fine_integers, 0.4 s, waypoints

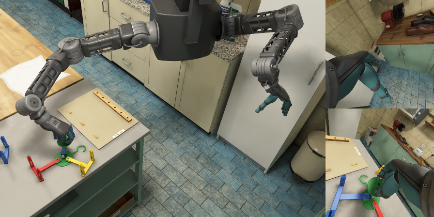R 400 -647 111, -1 1 -100, 47 88 0, 23, tips 15 25 124, 24 63 125, 6 62 125, -10 44 55. L 590 191 316, 5 -8 -99, -24 -97 7, 96, tips 15 12 123, 21 -106 124, 4 -106 125, -13 -107 122. Base. Camera 1253 -518 1149, -66 24 -72, 26 96 8
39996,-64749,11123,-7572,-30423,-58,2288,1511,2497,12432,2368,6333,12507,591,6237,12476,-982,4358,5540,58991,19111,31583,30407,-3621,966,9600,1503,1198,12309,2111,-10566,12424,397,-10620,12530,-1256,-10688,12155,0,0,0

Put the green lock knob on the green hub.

41326,-65894,10047,-7276,-30484,68,818,1511,3897,12132,2267,5701,12320,572,5635,12220,-981,4297,5565,59005,19108,31585,30401,-3620,970,9600,1503,1197,12309,2112,-10566,12423,397,-10620,12529,-1256,-10688,12155,8,7,-1
